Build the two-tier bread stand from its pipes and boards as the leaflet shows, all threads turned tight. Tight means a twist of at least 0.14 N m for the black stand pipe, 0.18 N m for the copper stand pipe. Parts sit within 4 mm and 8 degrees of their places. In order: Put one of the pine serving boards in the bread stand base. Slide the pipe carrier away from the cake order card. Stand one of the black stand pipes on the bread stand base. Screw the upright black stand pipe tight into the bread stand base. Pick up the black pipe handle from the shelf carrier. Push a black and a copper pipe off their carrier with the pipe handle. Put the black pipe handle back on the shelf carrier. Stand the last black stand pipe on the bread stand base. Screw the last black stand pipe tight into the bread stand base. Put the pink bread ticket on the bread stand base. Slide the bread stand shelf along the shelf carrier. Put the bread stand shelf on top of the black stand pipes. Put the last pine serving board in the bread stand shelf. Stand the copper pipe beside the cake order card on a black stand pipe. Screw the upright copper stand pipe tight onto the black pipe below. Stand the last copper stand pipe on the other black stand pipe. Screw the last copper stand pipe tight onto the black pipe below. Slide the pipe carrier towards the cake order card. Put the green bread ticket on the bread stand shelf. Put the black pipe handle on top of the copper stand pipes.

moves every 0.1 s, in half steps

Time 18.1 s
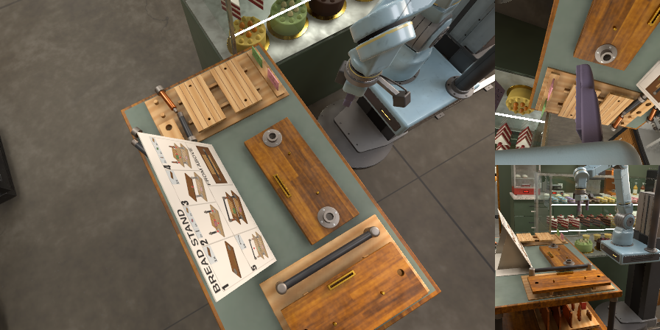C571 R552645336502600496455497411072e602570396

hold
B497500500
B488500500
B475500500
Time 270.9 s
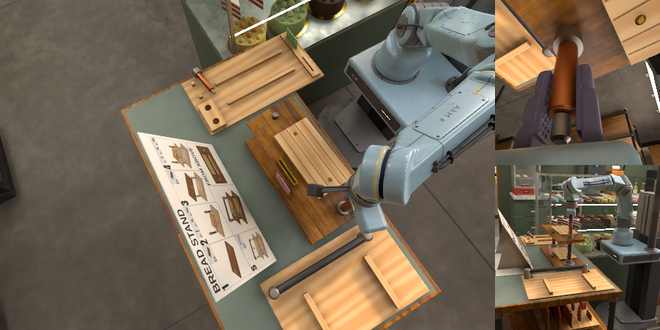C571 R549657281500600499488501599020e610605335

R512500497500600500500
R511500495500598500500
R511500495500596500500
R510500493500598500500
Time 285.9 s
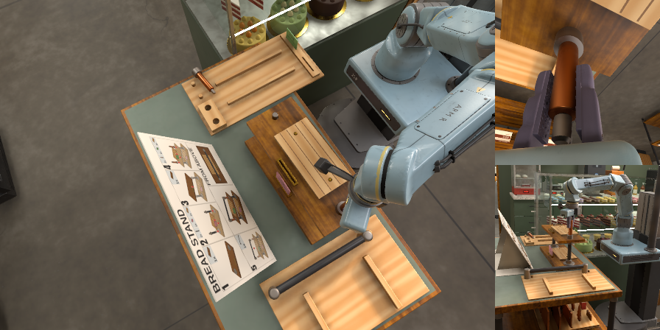C571 R550657281501600499544501590020e611604335

R510500493500568500500
R509500491500568500500
R507500492500568500500
R506500493500548500500
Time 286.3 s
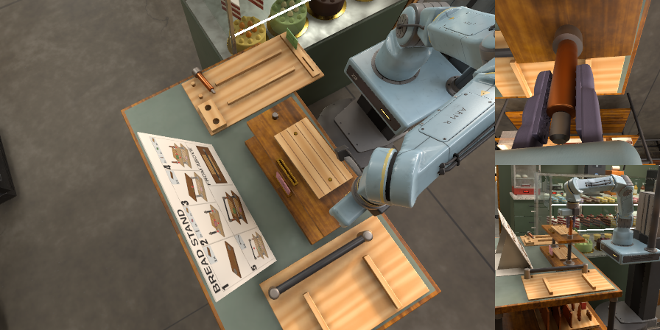C571 R552657280501600499582500558020e612605334

R503500497500522500500
hold
hold
R502500499500500500522
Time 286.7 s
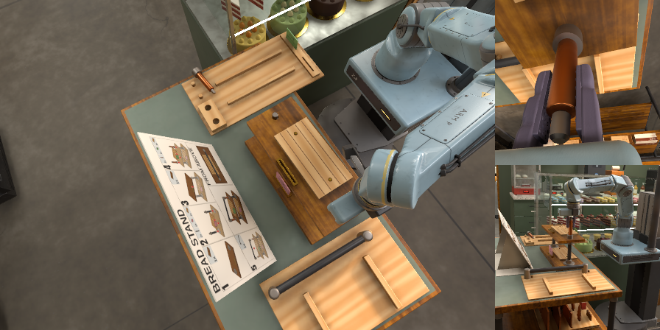C571 R552657279501600499587500550020e612605334

hold
hold
hold
hold
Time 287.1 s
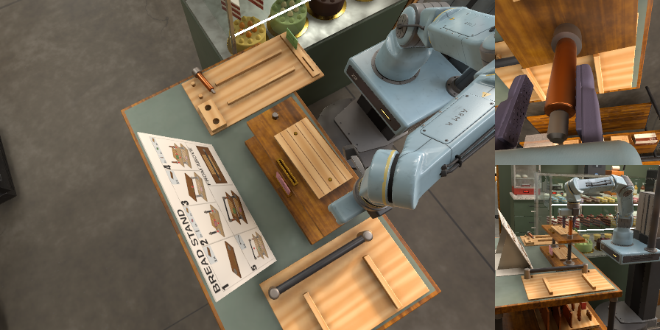C571 R552657279501600499587500550042e613605334

hold
R501500502
R506500504
R509500505498502501500
R511498506495504498500
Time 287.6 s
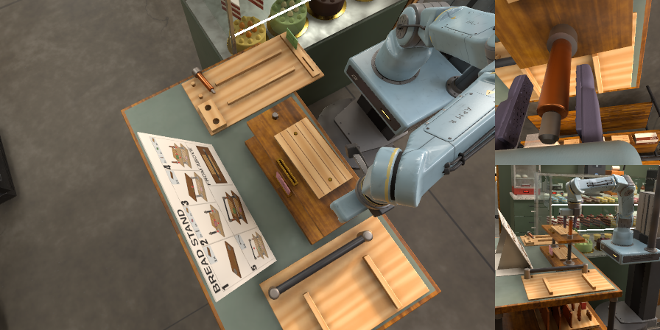C571 R554657280501600498587501549042e614604334

R509496505490506493500
R506494499482512490500
R504494494475516489500
R503492492470520487500
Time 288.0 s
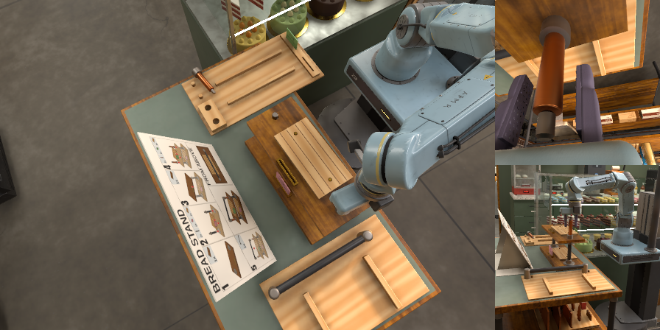C571 R555656279507598483592500540042e615600338

R503492492463524486500
R501490493458526486500
R501490493455528487500
R499496494454530490500e518472531
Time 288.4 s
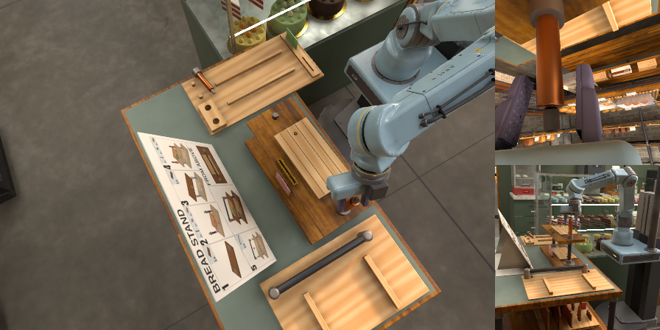C571 R555654278510587451598500520042e616593345

R500504496453530493500
R501516493454528495500
R499524494455528498500
R498530495461526500500e513498501
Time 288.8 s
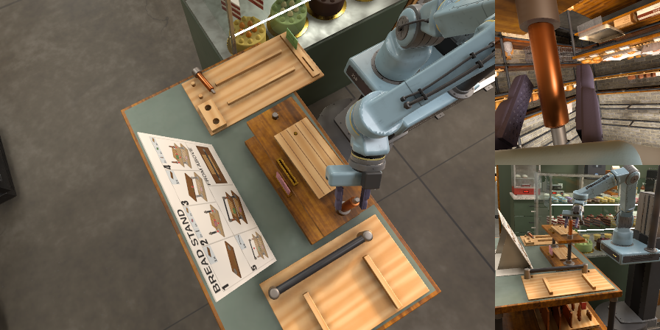C571 R555658277499565424600499499042e619589350

R498536496466524502500
R498538495475522503500
R498536496481518502500
R498532496488512503500
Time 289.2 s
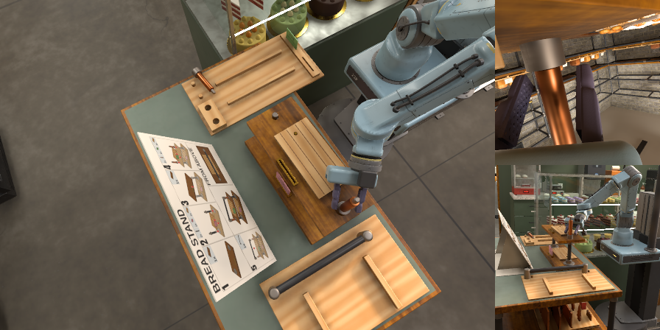C571 R555666276486551415599499484042e621591347

R497528499
R500520500498502501500
R500512500
hold
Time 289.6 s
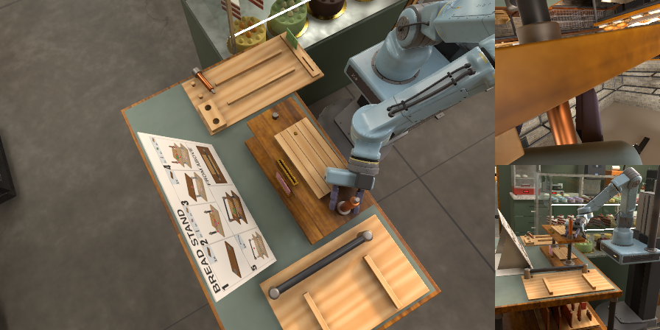C571 R555670276484550415598500482042e621594344

hold
R500500500
hold
R498500501
R495500502499500498500
R492500501499500498481
hold
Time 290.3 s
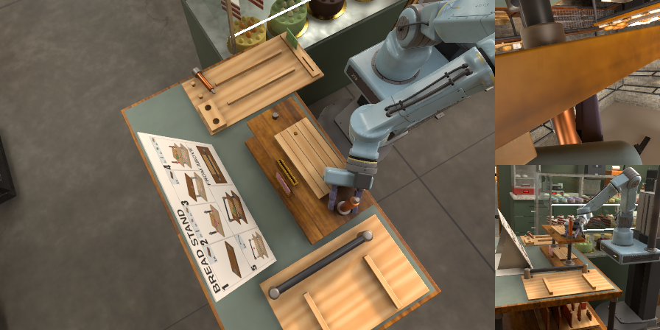C571 R554670276485550415598499482040e620594344

hold
hold
hold
hold
R502500499500502500500
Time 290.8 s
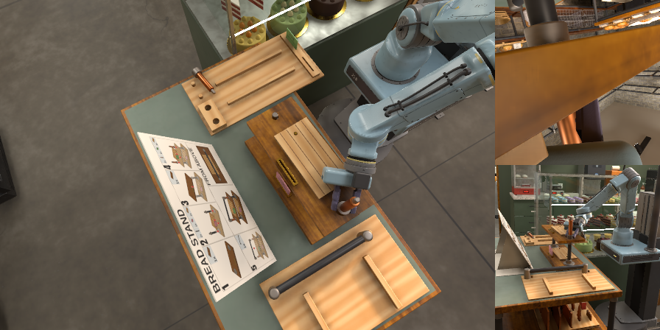C571 R553670276485550415598499482031e620594344

R502500499500512500500e522504495
R501500497500522500500
R500500496502526499500
R499500498501528497500
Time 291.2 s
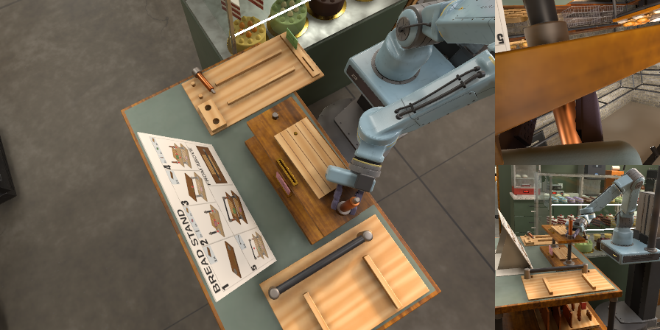C571 R553670276472550418594499467032e626595343

R499500498499530498500
R498500496500528500500e542514492
R500500496499526498500
R500500496499522498490
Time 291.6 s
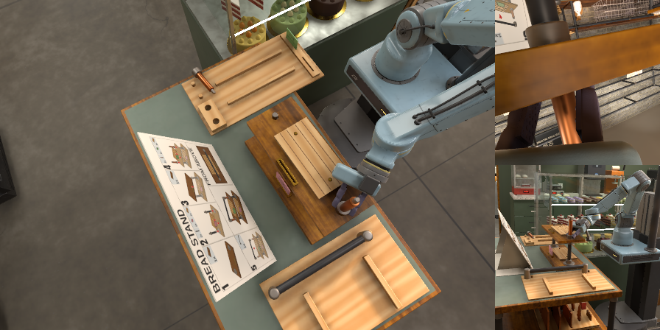C571 R552670276456550426586499448030e634597342

hold
hold
hold
hold
R503500497500500500512
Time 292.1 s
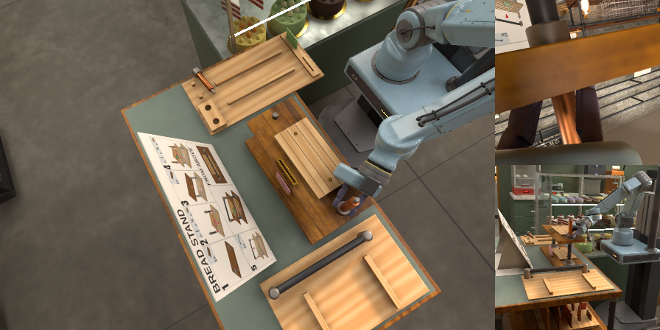C571 R552670276454550427584499446030e636598341

hold
hold
hold
hold
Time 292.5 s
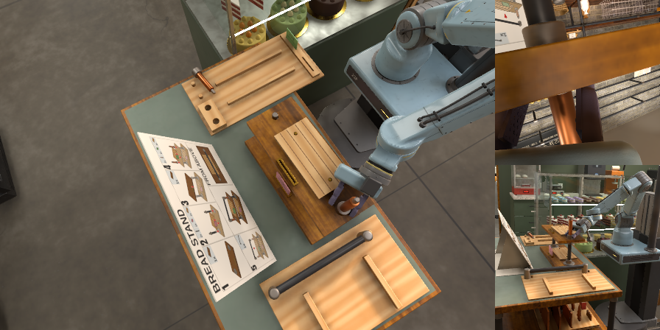C571 R552670275454550427584499446042e636598341

R502500499
R507496501503496503500
R514486511518488516500
R516476526531480530500e530486522
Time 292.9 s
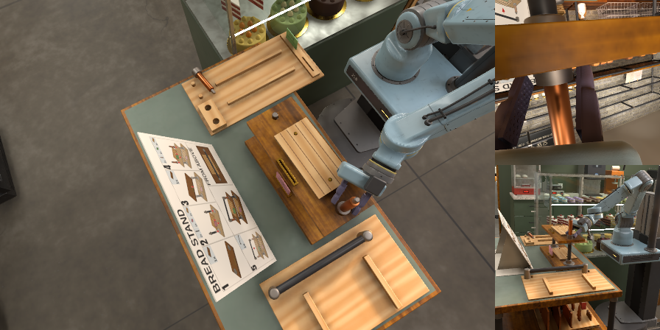C571 R554668277454553429587511452042e638597343

R512466536539472537500e528480529
R501460541541468538493e515472537
R478446547544466539500e496462544
R462436552544464539500e481458546
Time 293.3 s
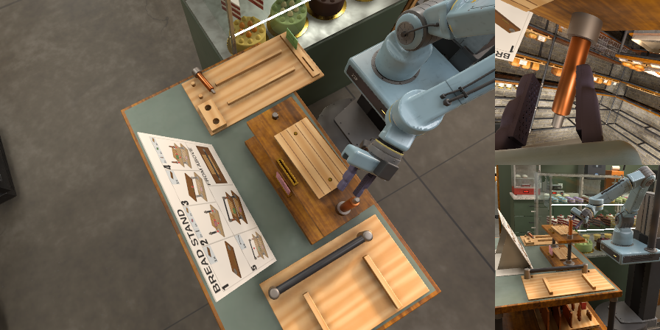C571 R552658286454560435586547483035e641591351

R450432553543464538500e475462542
R447432557544464535500e475472531
R444442556543462533500e478482519
R443452559543460533500
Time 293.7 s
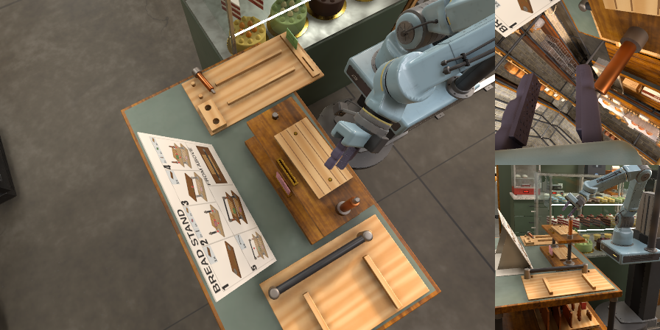C571 R540644298454567442569568525035e636584358

R437464564545458532500
R436476566544458530500
R434490567544456529500
R433504570543456527500
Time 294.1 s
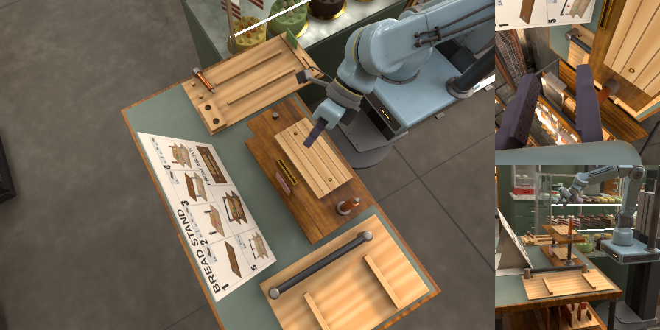C571 R526640312455574451538566565035e626582359

R430516573543456527500
R426524575542454525500e436506494
R428526574541452523500e433510493
R428528574543452522500
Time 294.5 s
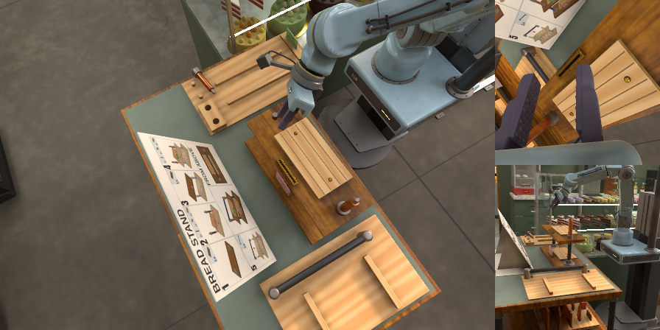C571 R510645328456580460498544590035e613583358

R428528574542450520500
R428526574541450519500
R427526577541448519500
R426528575542448516500
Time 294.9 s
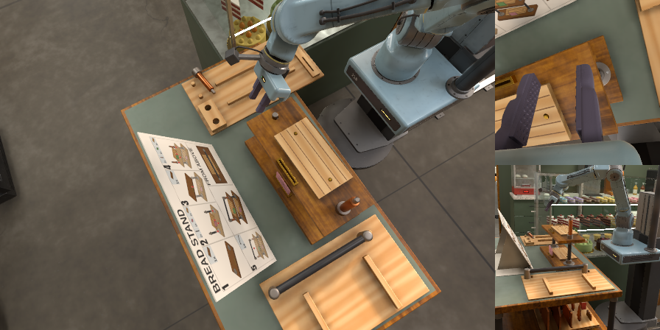C571 R494651345457585469459512590035e597586358

R428530574542446514500
R431532571541446512500e421532500
R433536570540446511500
R436544566539446509500
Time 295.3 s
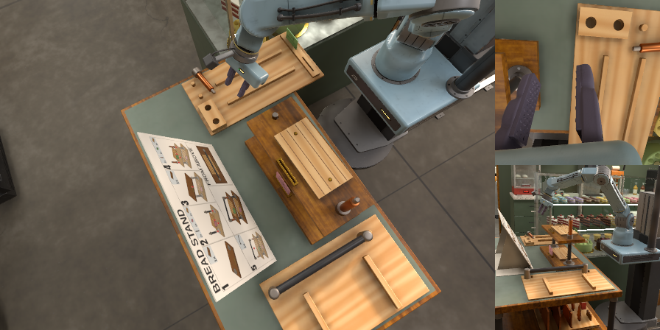C571 R478659360460589479426482565035e579593358

R441550564538446507500
R446556560538446507500
R446564555539444504500
R449568552538444502500
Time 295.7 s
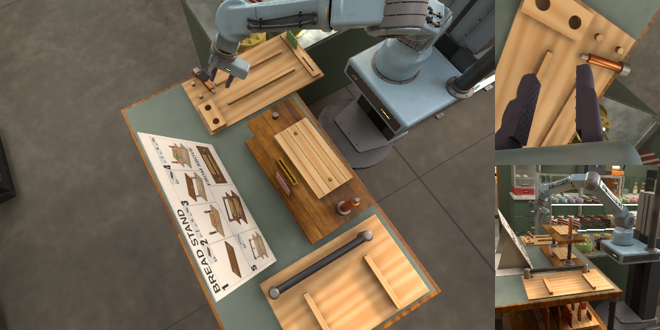C571 R466672373462592489409465522035e563602361

R452576550538444501500
R456582548538442501500
R459584545535442500500e443564506
R462584541533444496500
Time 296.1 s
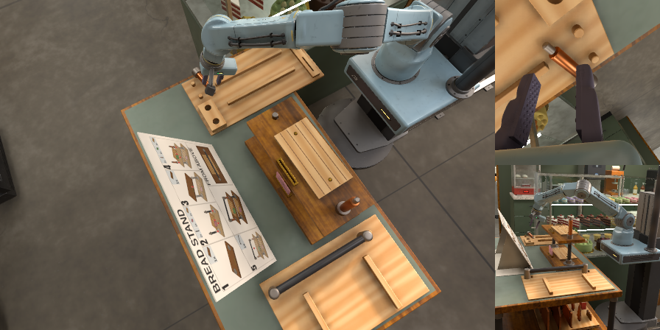C571 R457687382464593497409465478035e550615362

R462584541534446493500
R466572537531452495500
R476554529523464496500
R485532516512480497500
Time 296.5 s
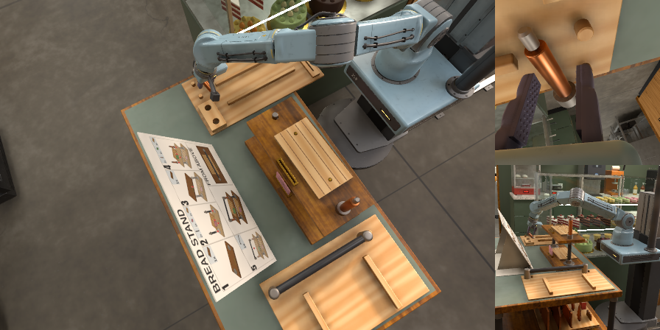C571 R449704390467594507423478440035e540628365

hold
R500504500500498500500
R500498500
R500498500500500500500
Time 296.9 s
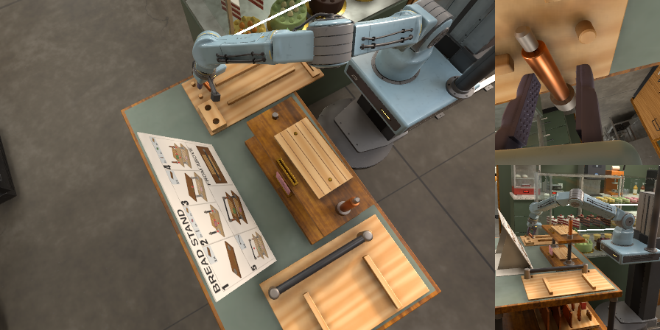C571 R449705390467594506425478438035e539630366

R501500502500500500494
R500500509
R497502519
R498504529503502501500
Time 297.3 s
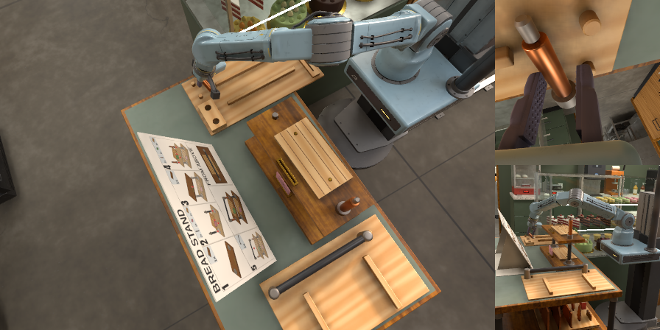C571 R448705393467594507425478438029e539630367

R498506534
R497510528
R495514518
R494516507
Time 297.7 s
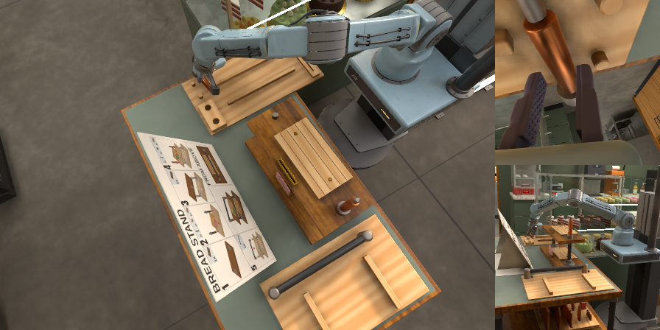C571 R447707398467594508424479438029e537631369

R495516502
R496512502
R498508501
R502502504
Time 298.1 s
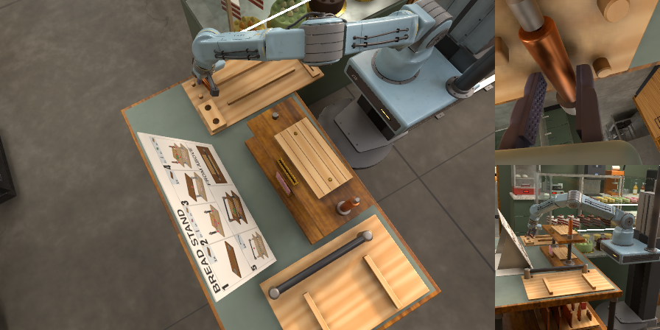C571 R447710399467594508424479438029e536633370

R503500503
hold
hold
R501502502500500500471
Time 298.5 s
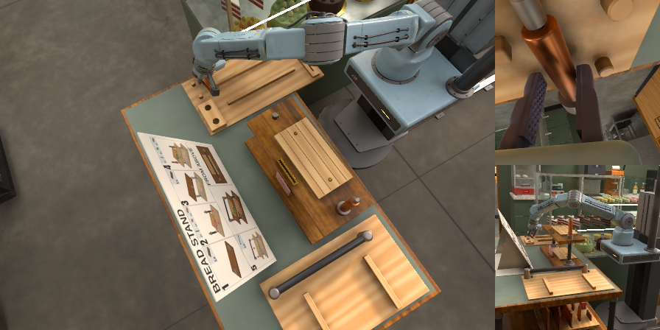C571 R447710399467594508424479438029e536632370

hold
hold
R500500500
hold
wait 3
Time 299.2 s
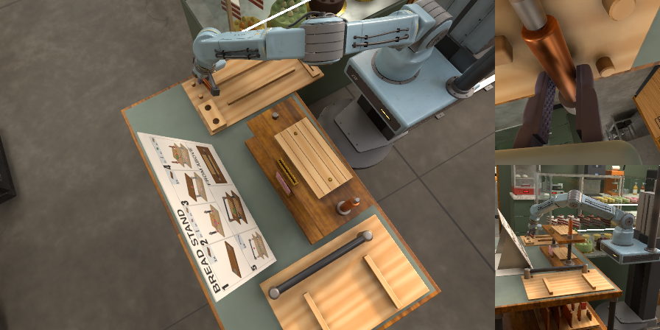C571 R447710399467594508424479438020e536632370

R500490500
R500478500
R504460498498502501500
R509446491493502499500
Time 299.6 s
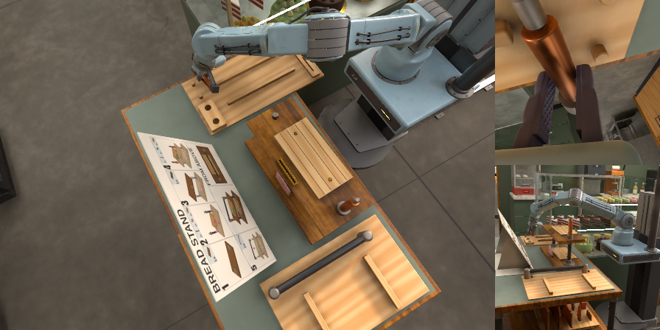C571 R448704399467594507424478439020e537630370

R525434478481502497500
R541430464467504495500
R554426449456508489500
R562428443450508485500
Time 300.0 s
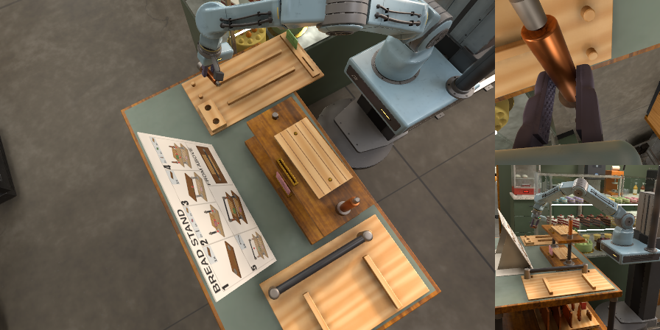C571 R457689390472595483420468450020e543614375

R567434439449508484500
R572436435448506482500
R576440431446506478500
R578442430448506477500e538448536
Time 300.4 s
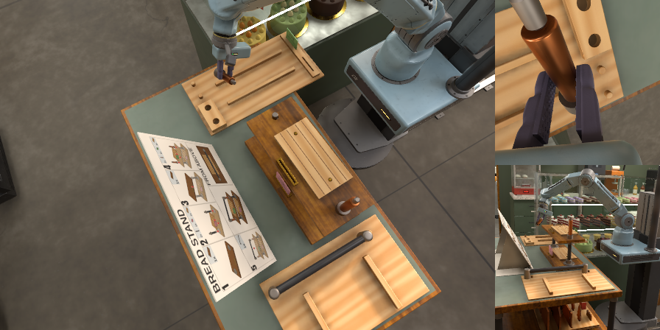C571 R473675376484585450412464468020e552599384

R576444431450504477500e536456532
R577444432451504474500
R578444434450502472500
R579442432451500469500
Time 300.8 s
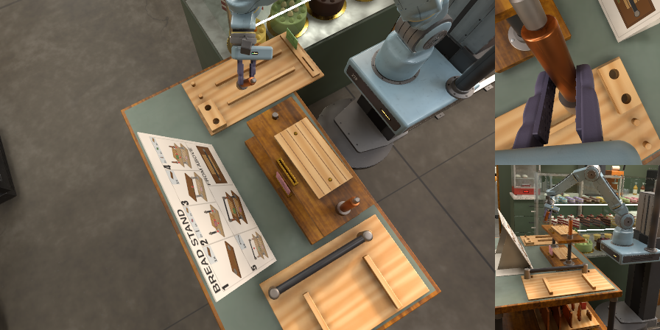C571 R490663362497564423405473482020e560589391

R579446432453498469500
R581450433452498467500
R580464435455496468500
R575476438460494470500
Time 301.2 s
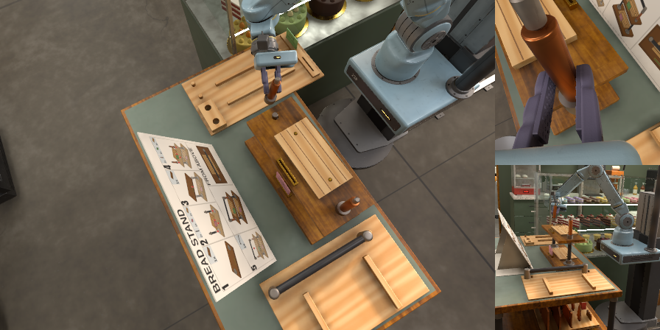C571 R508654348510534407401492486020e565585396

R559486451470494476500
R541492468479496483500
R519496485490498492500
hold
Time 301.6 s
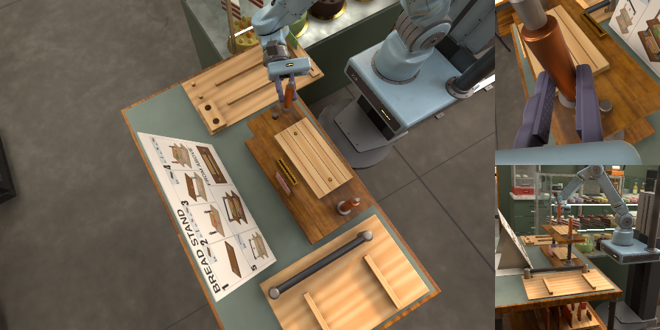C571 R516652342516521403401500484020e565584397

hold
hold
hold
R490500498
R481502497
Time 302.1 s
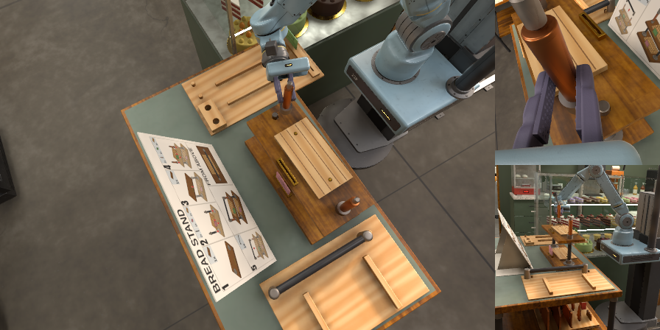C571 R514652342516521403401500484020e565585397

R470508496
R463510495
R474514496499500498500
R490516498
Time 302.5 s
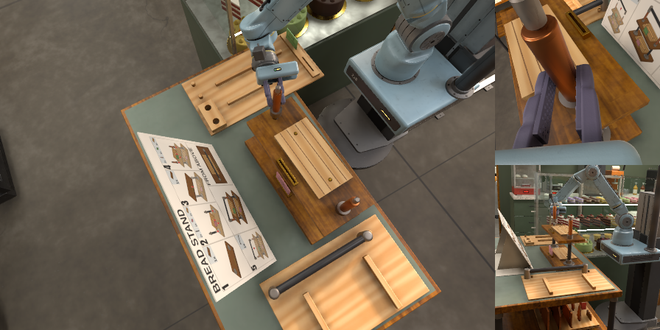C571 R508655341516521403401501484020e560588396

R498510501500500500500
hold
hold
hold
R500502500
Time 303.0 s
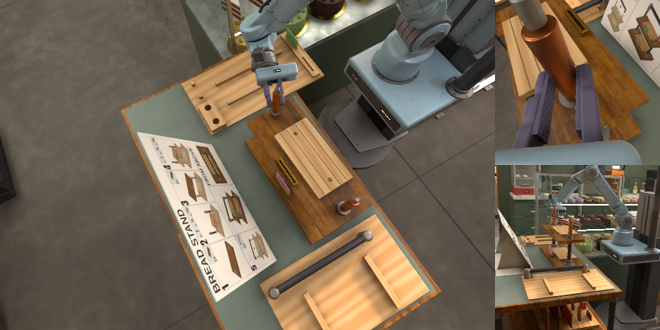C571 R508656341516521404401500484020e559589396

R500504500
R500506500
R500508500
R500508500
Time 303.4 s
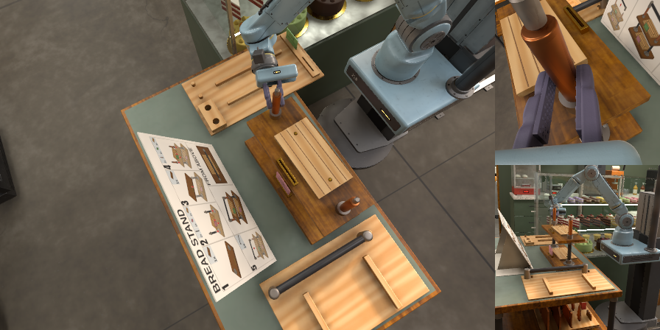C571 R508657341516521404401500484020e558590396

R500508500
R502508499502500499500
R500508500
R500500500500500500500
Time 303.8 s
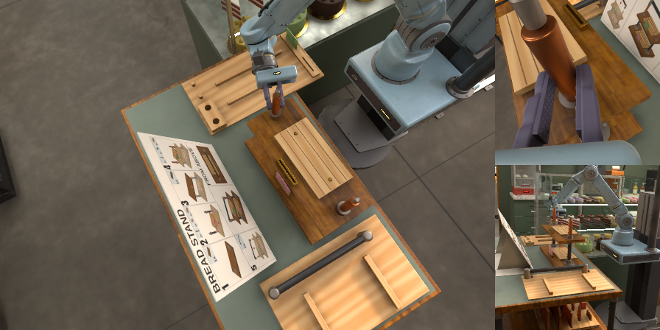C571 R508658341516521404401501484020e557590396

hold
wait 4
R499500498502500499512
hold
hold
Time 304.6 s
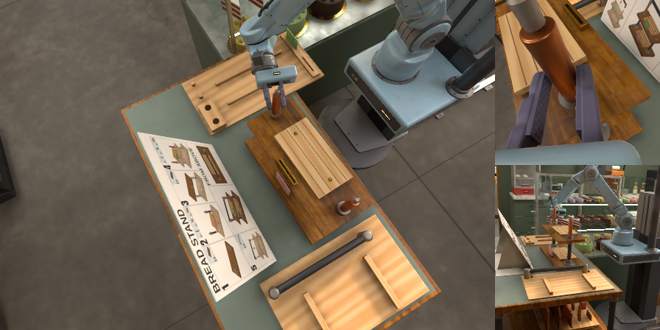C571 R508658341516522404401501484030e558590396

hold
hold
R498500501501498502500
R495498504502498505500
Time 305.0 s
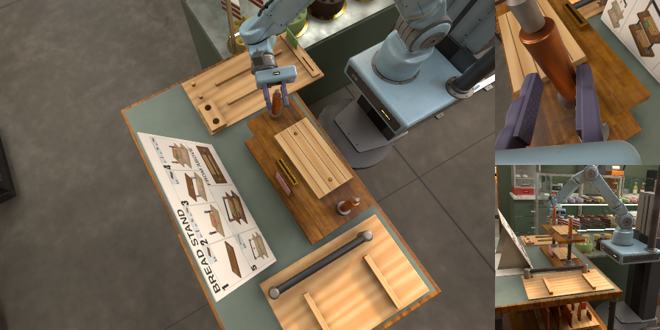C571 R508658341517522404401500483032e557590395

R492498517514494520500
R491496528527490536500
R486486528537484547500
R479476522539480548500
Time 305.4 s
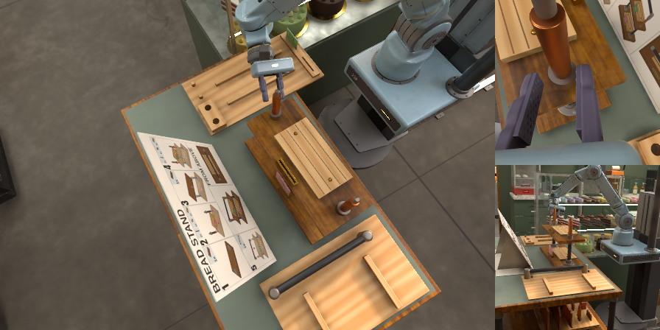C571 R505656346515546413407477472032e563587393

R466460513543472551500
R460450505545468550500
R462446498546464547500
R469446494547458545500
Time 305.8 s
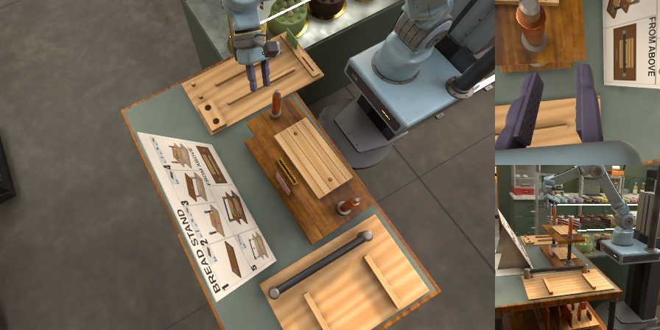C571 R497645347512576437431460439032e569585388

R486456489548454542500
R510468482550452537500
R532478474550450532500
R548488470549448526500
